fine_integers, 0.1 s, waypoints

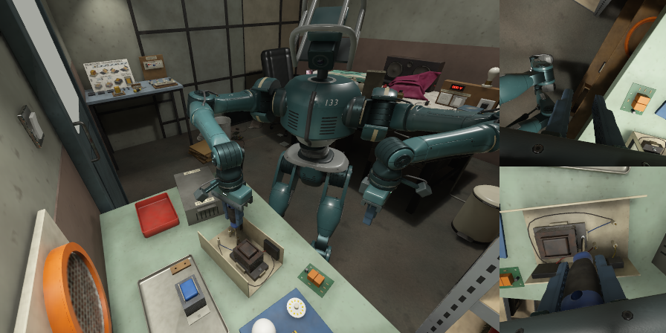R 539 -93 171, 0 1 -100, -20 -98 -1, 32. L 369 253 172, -1 0 -100, 97 -26 -1, 26. Base. Camera 925 177 662, -73 -40 -56, -46 89 -3
53941,-9283,17063,-31138,3175,-56,3196,36921,25252,17163,-24876,-19092,105,2571,0,0,0

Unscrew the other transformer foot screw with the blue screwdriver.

53935,-9324,17131,-27996,14143,-7,0,36909,25199,17187,-24901,-19235,209,2571,-1,0,-5
